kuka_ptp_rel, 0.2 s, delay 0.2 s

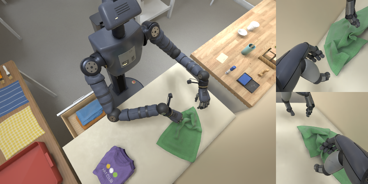R joints 48 12 -56 89 35 -67 34, 571 70 885, -5 21 -98, 89 46 5, 45, tips 15 17 125, 21 77 125, 4 77 126, -12 78 122, -28 80 109. L joints 27 35 -14 91 -122 60 158, 622 263 891, 22 -13 -97, -81 53 -26, 46, tips 15 -16 124, 21 -77 126, 4 -77 126, -12 -78 121, -28 -79 109. Torso joints 700. Base. Camera 557 -291 1839, -29 26 -92, 63 77 2

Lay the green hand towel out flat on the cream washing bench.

R: PTP_REL {A1 1.66, A2 -2.72, A3 -2.30, A4 -4.46, A5 -0.31, A6 -0.46, A7 -3.25}
R: GRIP(44.8)
L: PTP_REL {A1 3.35, A2 -1.12, A3 -3.14, A4 -4.14, A5 -1.30, A6 3.94, A7 -0.34}
